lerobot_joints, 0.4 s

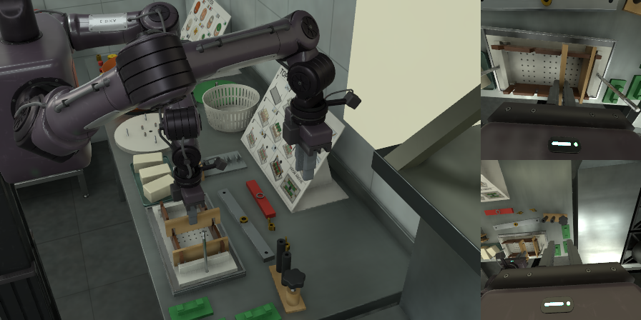R joints 139 42 -140 86 -79 35 -57, 526 -341 392, 0 1 -100, -1 -100 -1, 24. L joints 94 -9 -119 93 -60 2 11, 345 -91 115, 0 0 -100, -1 -100 0, 7. Torso joints 880. Base. Camera 124 -1076 1008, 28 77 -58, 94 -35 -2
{"right_j1.pos": 138.8, "right_j2.pos": 41.5, "right_j3.pos": -140.1, "right_j4.pos": 86.4, "right_j5.pos": -79.3, "right_j6.pos": 35.1, "right_j7.pos": -57.1, "right_grip.pos": 21, "left_j1.pos": 93.8, "left_j2.pos": -9.0, "left_j3.pos": -118.9, "left_j4.pos": 93.2, "left_j5.pos": -60.0, "left_j6.pos": 2.1, "left_j7.pos": 11.4, "left_grip.pos": 6, "t1.pos": 880.1, "forward.pos": 0.0, "left.pos": 0.0, "turn_left.pos": 0.0}

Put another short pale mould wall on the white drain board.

{"right_j1.pos": 138.8, "right_j2.pos": 41.5, "right_j3.pos": -140.1, "right_j4.pos": 86.4, "right_j5.pos": -79.3, "right_j6.pos": 35.1, "right_j7.pos": -57.1, "right_grip.pos": 21, "left_j1.pos": 92.7, "left_j2.pos": -9.3, "left_j3.pos": -119.9, "left_j4.pos": 92.3, "left_j5.pos": -59.3, "left_j6.pos": 1.4, "left_j7.pos": 10.9, "left_grip.pos": 0, "t1.pos": 880.1, "forward.pos": 0.0, "left.pos": 0.0, "turn_left.pos": 0.0}
